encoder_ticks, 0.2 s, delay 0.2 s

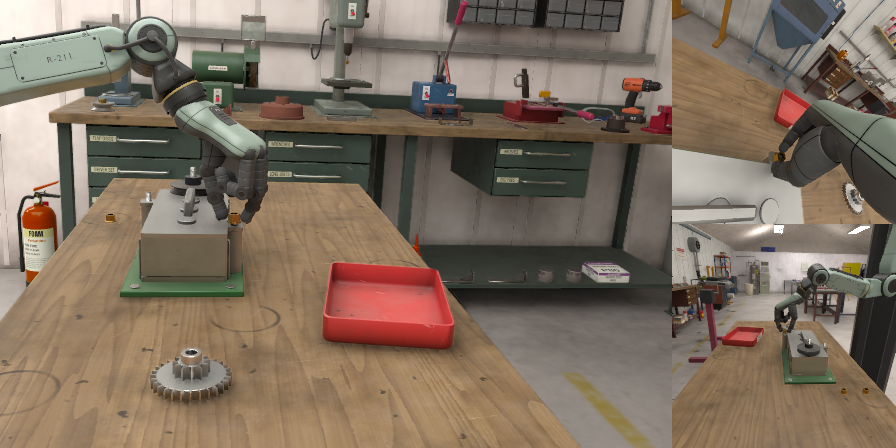R joints 57 5 98 -22 -73 37, 315 -473 107, 0 0 -100, -6 -100 0, 8, tips 20 37 149, 21 75 150, 8 52 90, -14 49 80. Torso joints 833. Base. Camera -639 -775 364, 95 15 -26, 17 -98 6
2701,2106,3163,1800,1218,2465,8,20,37,149,21,75,150,8,52,90,-14,49,80,833,0,0,2048

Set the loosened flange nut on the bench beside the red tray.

2729,2095,3175,1866,1255,2349,0,20,42,149,22,69,150,8,52,89,-14,49,80,833,0,0,2048
